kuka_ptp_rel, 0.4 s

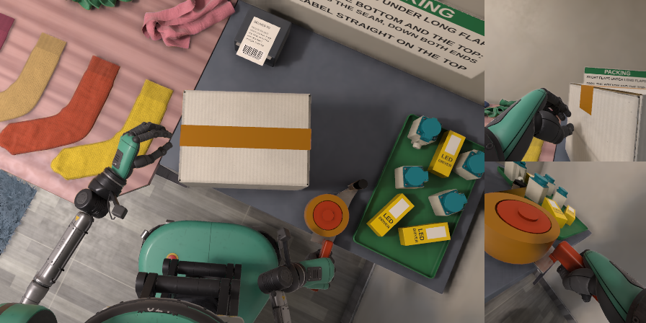R joints -44 13 -9 117 -42 -81 114, 164 -334 -18, 9 -12 -99, 5 -99 13, 0, tips 38 74 95, 18 34 92, 6 30 76, -8 25 74, -18 27 82. L joints -14 27 -19 106 -41 11 101, 430 71 157, 42 -77 -48, -82 -9 -57, 12, tips 15 -33 124, 21 -60 126, 4 -60 125, -13 -61 122, -27 -63 110. Torso joints 394. Base. Camera 269 -131 1199, 12 2 -99, 8 -100 -1

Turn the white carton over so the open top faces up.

R: PTP_REL {A1 0.51, A2 -0.28, A3 0.09, A4 -1.70, A5 0.12, A6 1.05, A7 0.80}
L: GRIP(12.2)
